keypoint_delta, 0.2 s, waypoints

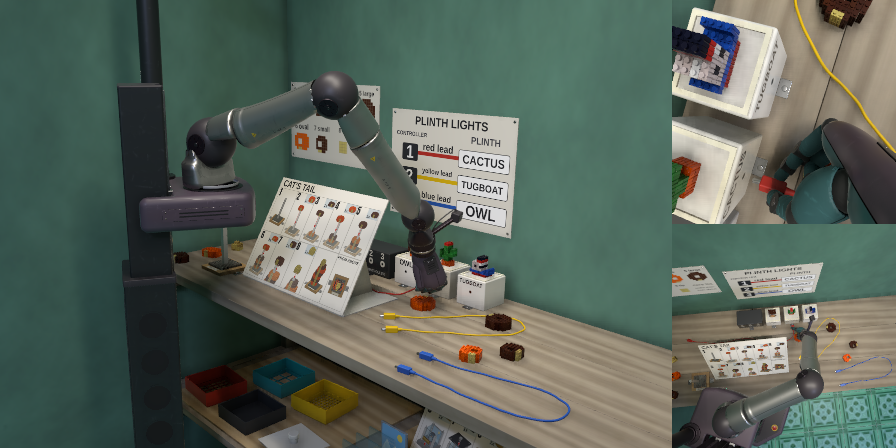R 235 556 1630, -9 59 80, 44 74 -50, 2, tips 16 34 124, 17 58 125, 6 45 63, -10 43 56, -22 42 51. Base. Camera 602, 0 24 97, 100 0 0

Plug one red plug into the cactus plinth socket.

R501499501503505497499498502t501510497i501490497r500500500l500500500 B500500500
